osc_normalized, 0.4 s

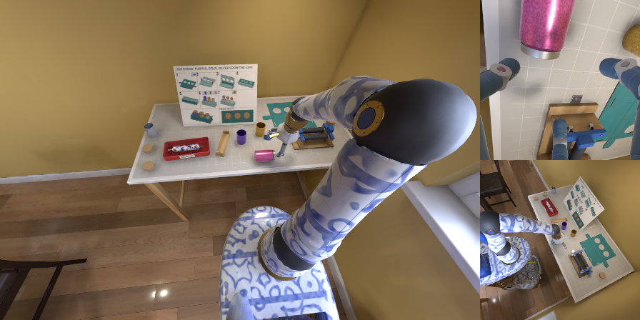R 475 -80 90, 28 1 -96, 92 -28 27, 91, tips 0 -54 147, 46 27 147, -47 27 146. Base. Camera 12 145 643, 58 -5 -82, -9 -100 0

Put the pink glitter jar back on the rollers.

[-0.097, 0.341, -0.029, -0.118, -0.020, 0.375, -0.30, 0.000, 0.000, 0.000, 0.000, 0.000, 0.000, 0.000, 0.000, 0.000, 0.000, 0.000, 0.000]
